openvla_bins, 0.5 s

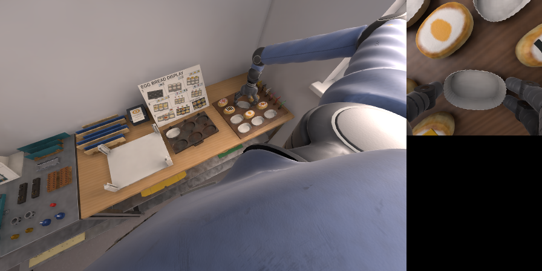R 307 -238 1070, 1 50 87, -97 -21 13, 94, tips 0 -59 177, 15 57 178, -15 57 178. Base. Head -31 60. Camera 858, 0 -49 -87

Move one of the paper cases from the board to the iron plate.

123 122 113 129 127 126 130 128 129 128 128 127 128 128 126 128 128 128 128 128 128
